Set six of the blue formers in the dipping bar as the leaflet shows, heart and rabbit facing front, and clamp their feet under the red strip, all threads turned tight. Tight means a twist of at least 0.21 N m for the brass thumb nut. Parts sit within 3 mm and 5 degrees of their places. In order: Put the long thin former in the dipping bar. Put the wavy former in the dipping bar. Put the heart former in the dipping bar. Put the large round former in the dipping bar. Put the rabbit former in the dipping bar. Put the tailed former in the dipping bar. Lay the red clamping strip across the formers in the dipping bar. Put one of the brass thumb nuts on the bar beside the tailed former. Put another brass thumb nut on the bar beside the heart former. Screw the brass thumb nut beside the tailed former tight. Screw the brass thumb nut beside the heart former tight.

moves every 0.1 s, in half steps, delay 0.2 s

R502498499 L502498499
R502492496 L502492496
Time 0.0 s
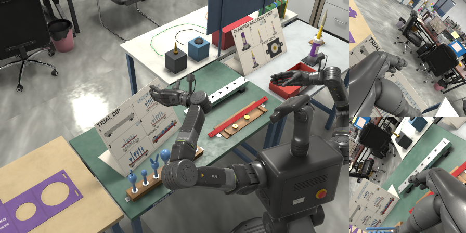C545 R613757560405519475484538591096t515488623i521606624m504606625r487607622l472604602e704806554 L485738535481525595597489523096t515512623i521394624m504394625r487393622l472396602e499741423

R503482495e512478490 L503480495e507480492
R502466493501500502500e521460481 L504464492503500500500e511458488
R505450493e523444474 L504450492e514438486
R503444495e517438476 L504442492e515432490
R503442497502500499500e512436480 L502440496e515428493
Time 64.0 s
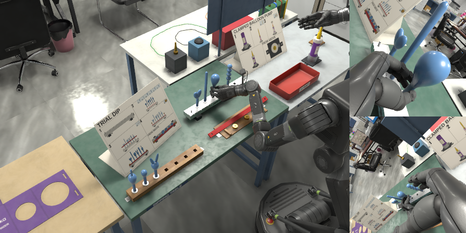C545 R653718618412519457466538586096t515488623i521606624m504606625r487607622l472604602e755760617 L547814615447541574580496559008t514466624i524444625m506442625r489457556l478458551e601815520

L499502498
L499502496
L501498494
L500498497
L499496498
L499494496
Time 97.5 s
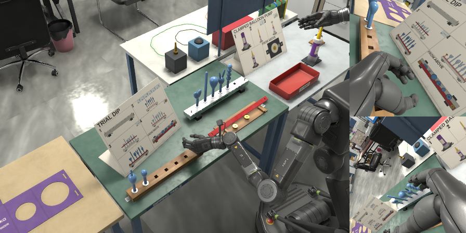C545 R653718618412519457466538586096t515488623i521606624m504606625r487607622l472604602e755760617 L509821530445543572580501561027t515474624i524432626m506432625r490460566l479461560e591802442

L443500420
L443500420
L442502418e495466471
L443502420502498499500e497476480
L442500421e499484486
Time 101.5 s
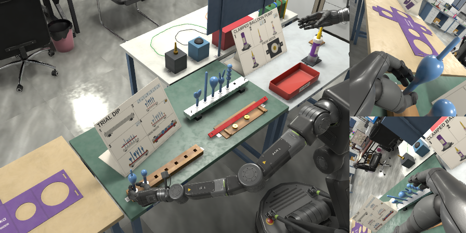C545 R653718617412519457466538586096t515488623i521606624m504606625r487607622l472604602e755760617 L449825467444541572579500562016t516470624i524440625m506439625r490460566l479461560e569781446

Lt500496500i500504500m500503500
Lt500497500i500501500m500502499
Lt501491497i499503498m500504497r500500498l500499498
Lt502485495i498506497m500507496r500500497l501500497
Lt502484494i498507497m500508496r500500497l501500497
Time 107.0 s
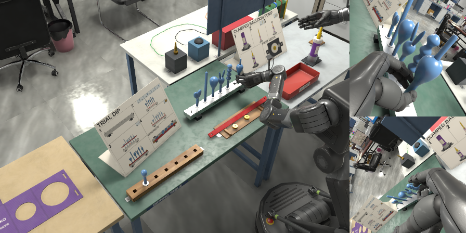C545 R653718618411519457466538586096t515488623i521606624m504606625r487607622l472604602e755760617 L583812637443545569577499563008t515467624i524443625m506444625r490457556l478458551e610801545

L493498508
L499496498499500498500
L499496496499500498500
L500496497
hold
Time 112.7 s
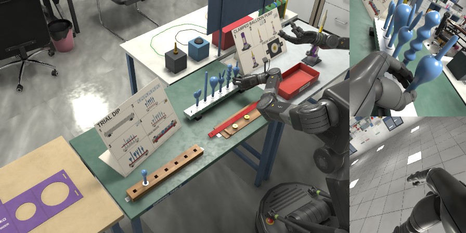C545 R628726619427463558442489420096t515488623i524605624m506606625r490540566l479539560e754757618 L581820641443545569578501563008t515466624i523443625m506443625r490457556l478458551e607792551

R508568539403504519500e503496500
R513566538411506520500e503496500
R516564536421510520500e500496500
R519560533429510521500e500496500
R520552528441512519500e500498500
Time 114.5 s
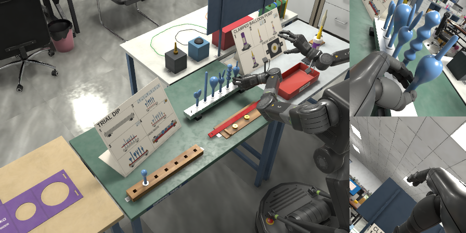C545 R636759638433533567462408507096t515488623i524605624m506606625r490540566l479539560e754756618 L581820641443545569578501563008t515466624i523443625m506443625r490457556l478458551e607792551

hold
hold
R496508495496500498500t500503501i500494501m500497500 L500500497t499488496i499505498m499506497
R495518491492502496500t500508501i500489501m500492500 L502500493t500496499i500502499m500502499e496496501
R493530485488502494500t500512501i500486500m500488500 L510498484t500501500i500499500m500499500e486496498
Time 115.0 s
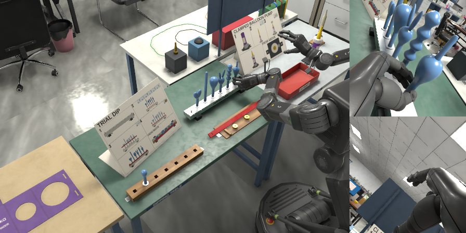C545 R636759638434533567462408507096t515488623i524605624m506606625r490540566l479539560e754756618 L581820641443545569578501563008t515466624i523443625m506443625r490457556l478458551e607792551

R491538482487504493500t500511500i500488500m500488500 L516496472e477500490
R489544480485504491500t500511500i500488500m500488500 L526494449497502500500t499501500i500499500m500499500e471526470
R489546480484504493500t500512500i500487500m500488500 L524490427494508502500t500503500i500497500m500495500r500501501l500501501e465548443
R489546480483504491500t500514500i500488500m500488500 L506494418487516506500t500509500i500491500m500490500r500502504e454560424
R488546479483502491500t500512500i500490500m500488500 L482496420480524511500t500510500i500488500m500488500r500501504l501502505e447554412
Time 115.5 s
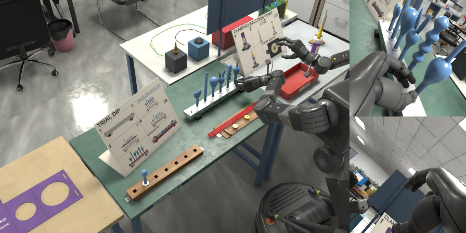C545 R634768635437543565457411518067t515504624i524584625m506589625r490540566l479539560e751758619 L585820635444546569578502562011t515468624i524441625m506442626r490457556l478458551e603793549

R489546480483504491500t500510500i500495500m500489500 L464500424477530513500t500507500i500491500r500501507l501501503e440548402
R489546480481504492500t500503500i500497500m500495500 L457500424476532514500l501501506e442540395
R491546482481504492500t500502500m500496500 L456502425476532514500r500501505e439528395
R491546482483502491500t500499500m500499500 L456502425477530513500r500500502l500501504
R491546482483504491500t500509498i499495499m500495498r500500499l500500499 L456502425477530513500r500500501
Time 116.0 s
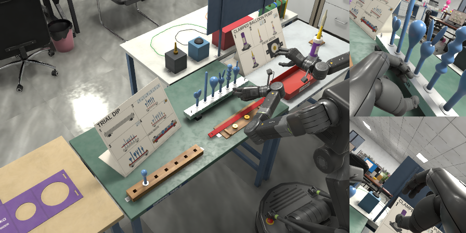C545 R632780630442557559452418532039t515519624i524572625m506573625r490540566l479539560e746761620 L580820616456555571589518542034t515477624i524429625m506429625r490460564l479460557e590806527

R491548482483504491500t500502500i500499500m500499500r500501500l501500500 L457502424476532512500
R491548482483504491500t500507499i500497499m500496499e476514502 L458504426474532513500
R490548485483504491500t500499501i500502501m500502501r500500501l500500501e476510502 L457502427474532513500e427450405
R489546483484504493500e476512502 L457502427474530513500e432438406
R491546482481504492500e476516499 L457502427476530512500e437430405
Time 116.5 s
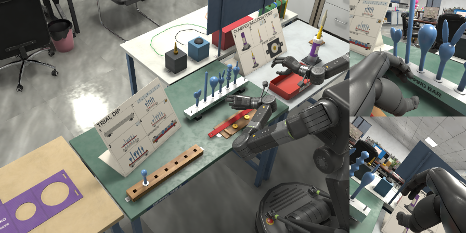C545 R630793626449569551447428545030t515525624i524569625m506569624r490541566l479539559e741765620 L570822598468565569594533512034t515478624i524429625m506429625r490460566l478461559e573803502

R491546482481502492500t500499500e479516499 L460504427476532512500e445426406
R492546483481504492500e479516499 L458504429476532512500e451418406
R492548483483504491500e478516498 L458502429474532513500
R493548485483504491500e479516496 L458502429474532513500
R493548485483502491500e479516496 L460502427474532513500
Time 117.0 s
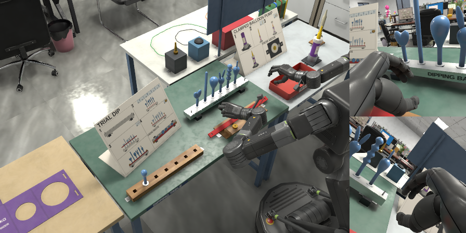C545 R627805622455579541444439557034t515523624i523571626m506572625r490540566l479539560e736769620 L561823581478576561589541480034t515478624i524429625m506429625r490460566l478461559e559787479

R493548485482504494500e479516496 L460502427476532512500
R492548483481504492500 L461502429476532512500
R492548483483504491500 L459502430474532513500
R493544488484502493500 L459504430474530513500
R494540489485502494500 L462502433476530512500
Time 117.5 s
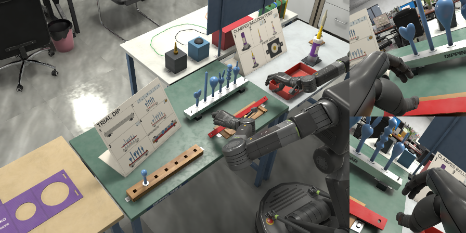C545 R625817618462588530442453566034t515523624i523571626m506572625r490540566l479539560e730773619 L551825563484586549575542449034t515478624i524429625m506429625r490460566l478461559e554764460

R497530493488502494500 L469502445481524508500
R497520493492502496500 L479500461485518507500
R499510496 L488500479
L495498491497504503500
hold
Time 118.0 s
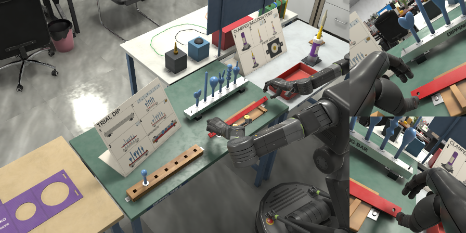C545 R624826615467592521441462572034t515523624i523571626m506572625r490540566l479539560e727776617 L543826549486592536560537429034t515478624i524429625m506429625r490460566l478461559e556746450

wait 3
R503498503 L503498503
R504500505 L505498506
hold
R504500502
hold
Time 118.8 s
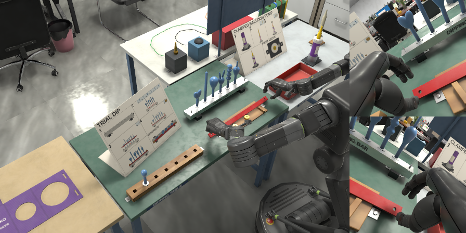C545 R624826615467592521441463572034t515523624i523571626m506572625r490540566l479539560e727776617 L543826549486592536559537428034t515478624i524429625m506429625r490460566l478461559e557745450

hold
R497516505497500500500e490500500 L497516505499500498500
R490534510496500498500 L492534509497502497500
R487542513 L489542512
R490536510 L489534509497500500500
R493530508 L493528508
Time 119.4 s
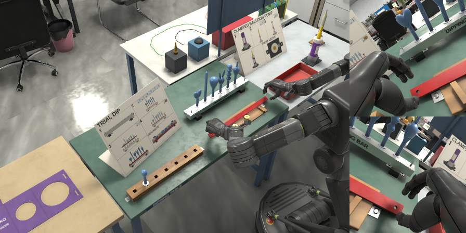C545 R623829616468592520441464572034t515523624i523571626m506572625r490540566l479539560e726777617 L543829550487593536559536428034t515478624i524429625m506429625r490460566l478461559e556748451

R498524507500500500500 L496524508
R498516504 L499516506
R500506503
hold
Rt500503500i500495499m500497500 Lt500498500i500503500m500503500
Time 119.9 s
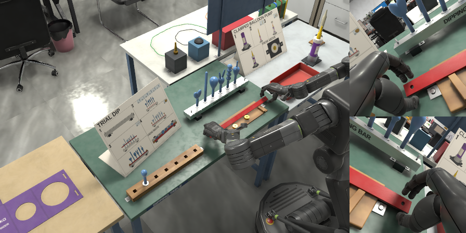C545 R621837618469593520441465573034t515523624i523571626m506572625r490540566l479539560e724781615 L541836552488593535559535427034t515478624i524429625m506429625r490460566l478461559e555754454

Rt500505500i500493499m500495500 Lt500495500i500505500m500505500
Ri500494500m500495500 L500498500i500505500m500505500
Rt500504500i500496500m500495500 Lt500496500i500505500m500506500
Rt500499500i500496500m500495500 Lt500496500i500505500m500506500
Ri500501500m500495500 Lt500501500i500505500m500503500
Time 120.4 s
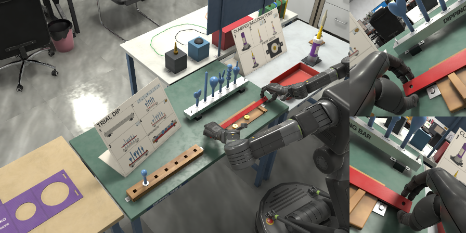C545 R621837618468593520441465572025t515526624i523565625m506567625r490540566l479539560e724781615 L541837552488593535559535427026t515474624i524433625m506433626r490460566l478461559e555754454

Rt500502500i500499500m500499500 Lt500497499i500501499m500502499
Rt501510498i500497499m500499499r500500499l500500499 Lt501490498i499503499m500504498r500500498l501499498
Rt501515496i499494498m500497498r500500497l501500497 Lt501484496i499504498m500505497r500500497
Rt501516496i499493498m500494497 Li499506498m499506497r500500497l501499497
Rt501514496r500500497l501500497 Lt501485496i499507498m499508497r500500497
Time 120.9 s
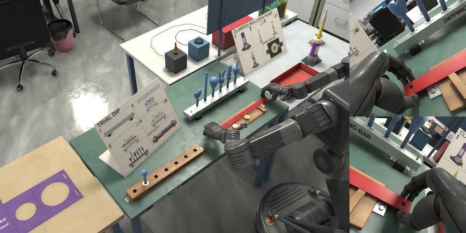C545 R621837618468593520441465572023t515526625i524564625m506564626r490540566l479539560e724781615 L540837551488593535559535427022t515473624i524436625m507436626r490460565l478461559e555754454

Ri499492498r500500497l501500497 Lt501486496r500500497l500500498
Rm500493498r500500497 Lr500500497l500500498
Rr500500497l500500498 Lr500500497l500500498
Rr500500497l500500498
Lr500499497l500499498
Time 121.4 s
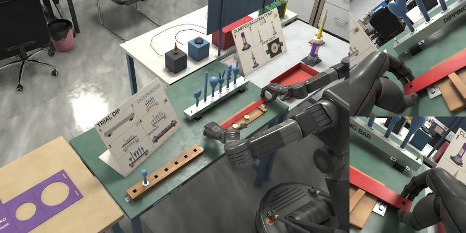C545 R621837618468593520441465572021t515528624i524563625m507564625r490540561l480539555e724781615 L540837552488593535559535427020t515472624i523436625m506436625r490460560l479460555e555754454

Rt501514496r500501498l500501498 L503496500
hold
R503488500 L504488502r500499499l500499498
R505472503m499494497r499501499l500501499 L507472505
R505458509499500498500e503468513 L506456511
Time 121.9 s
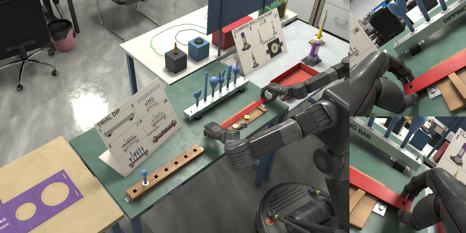C545 R621837618468593520441465572021t515528624i524563625m507563625r491540558l479540552e724781615 L540837552488593534559535427020t515472624i523436625m506436625r490459557l478459552e555754454

R501454517495500497500 L501450517497500497500r499499499
R489456532492500493500r500501499l500501499 L488454530492500493500
R475462546486500488500 L472462545486500488500
R462466558480500485500 L459466558480500485500
R455466569478500482500e446438515 L453466569478500482500
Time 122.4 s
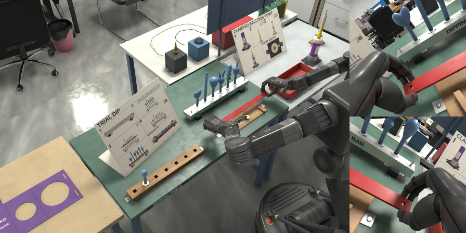C545 R620828622471594516440469574021t515528624i524563625m506563625r490542556l478542551e724774618 L540828556490594532560531426020t515472624i523436625m506436625r490458556l478458551e555751453

R452466574477500480500e436436510 L452466572475500482500
R450466576477500480500e427442502 L451466573475500482500
R450470568476500483500e423458493 L451470567476502483500
R456478553483500488500 L458480554484502487500
R463486540 L467488539492500493500
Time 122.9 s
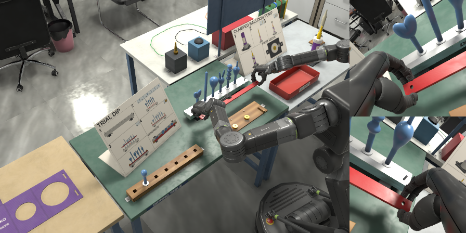C545 R609821637487599498437493577021t515528624i524563625m506563625r490542556l478542551e712761620 L528821571505599513563507423020t515472624i523436625m506436625r489458556l478458551e551759467

R468492531 L470492529
R467496526 L469494525
R469500525 L469496525
R472502520 L472500523
R484500513 L483500514
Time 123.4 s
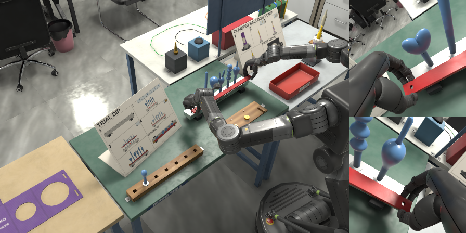C545 R599819646491599492437500577021t515528624i524563625m506563625r490542556l478542551e698758617 L519819580510599508563500423020t515471624i523436625m506436625r489458556l478458551e550764480

R495498504
hold
hold
hold
hold
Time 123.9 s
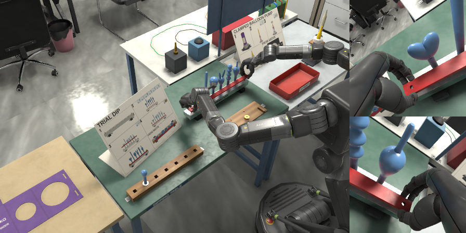C545 R596820649491599492437500577021t515528624i524563625m506563625r490542556l478542551e693759615 L515820582510599508563500423020t515471624i523436625m506436625r489458556l478458551e550765484

hold
L503496497
hold
hold
hold
hold
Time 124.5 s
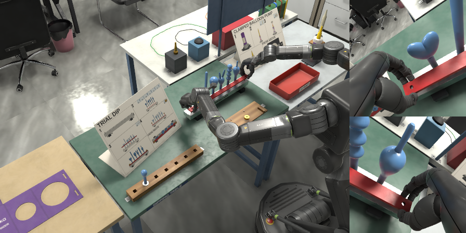C545 R596820649491599492437500577021t515528624i524563625m506563625r490542556l478542551e693759615 L515820582509599508563500423020t515471624i523436625m506436625r489458556l478458551e550765484

R501498502 L500498503
R500498503 L498498504
R501500502 L498500504
R502502499 L501500502
R503504500 L503504500
R503506500 L503506497
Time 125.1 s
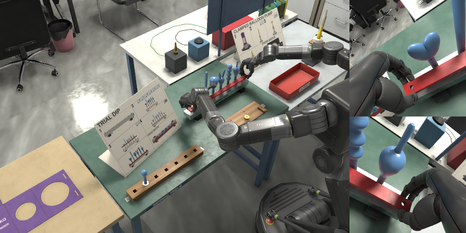C545 R596820649491599492437500577021t515528624i524563625m506563625r490542556l478542551e693760614 L515820583510599508563500423020t515471624i523436625m506436625r489458556l478458551e550765485

R503508497 L503508497
R503510497 L502508499e500498503
R503510497 L502508499
R503508500 L503506500
R504508499 L503508497
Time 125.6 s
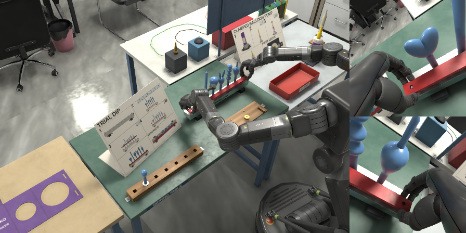C545 R596823649491599492437500577021t515528624i524563625m506563625r490542556l478542551e692761614 L515823583510599508563500423020t515471624i523436625m506436625r489458556l478458551e550766485

R504508499 L504508499
R503508497 L503508497
R503508500 L503506500
hold
hold
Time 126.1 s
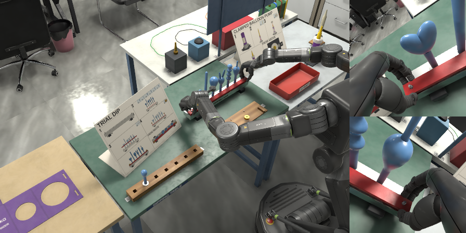C545 R596826649491599492437500577021t515528624i524563625m506563625r490542556l478542551e692762613 L515826583509599508563500423020t515471624i523436625m506436625r489458556l478458551e550766486

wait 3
R503498497
hold
R505498496
hold
R503498497
hold
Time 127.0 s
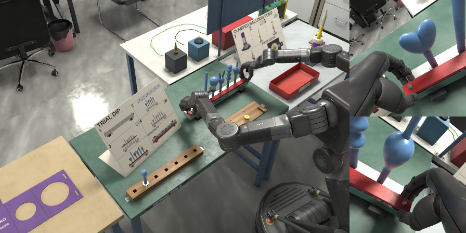C545 R596826649490599493437500577021t515528624i524563625m506563625r490542556l478542551e692763613 L515826583509599508563500423020t515472624i523436625m506436625r489458556l478458551e550767486

Rt500510498i499494498m500496499r500501500 L503498497t501490498i500505499m500505498
Rt500503500i500498500m500499500 Lt500497500i500501500m500502500
Rt500499500i500501500m500501500r500499500 Lt500501500i500499500m500499500
Rt500499500i500502500m500502500r500499500 Lt500501500i500499500m500499500
Rt500499500i500502500m500502500 Lt500502500i500498500m500498500
Rt500498500i500502500m500503500 Lt500502500i500498500m500497500
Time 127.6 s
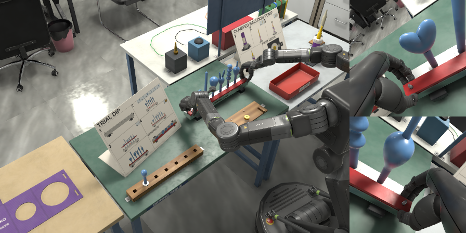C545 R596826649490599493437500577023t515526625i524564626m506564625r490542556l478542551e692763613 L515826583509599508563500423023t515473625i524435626m506435626r489458556l478458551e550767486

Rt500494500i500507500m500508501r500500502l500499501 Lt500506500i500494500m500492500r500501502l500501501
Rt500492500i500509500m500512501r500500504l500499503 Lt500507500i500491500m500488500r500501504l500502504
Rt500495500m500512500r500499503l501498506 Lm500488500l501503504
Rm500510500r500499506l500499504 Lm500491500r500501506l501501505
Rt500499500
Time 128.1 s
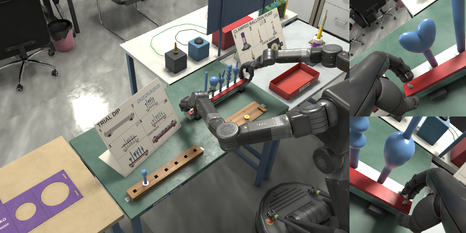C545 R596826649490599493437500577039t515520625i524573626m506573625r490541559l478541553e692763613 L515826583509599508563500423038t514480624i524427626m506426625r490459559l478460553e550767486

Rr500500504l500500502 Lr500501505l501500503
Rm501501501 L503496500m500499500r500500502
R503496500m501500501r500500502 Lm500501500r500500502l500500502
R503490500m501499501l500500502 L503490500m500502500
R505474496m500498501e502480506 L503476497m500504500l500500501
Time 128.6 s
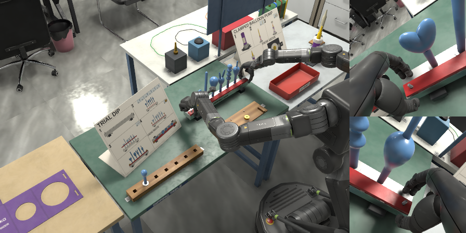C545 R596826649490599493437500577044t515518624i524575626m506580625r490540565l478540557e692763613 L515826583509599508563500423044t514481624i524425626m506420625r490460565l479461558e550767486

R507456492m500497500 L506458495
R516448482500496500500m499497500l501499501 L512448490
R527454466500490500500 L525452483
R538470442500482500500 L547468470
R540488419499476498500 L569482458500502500500
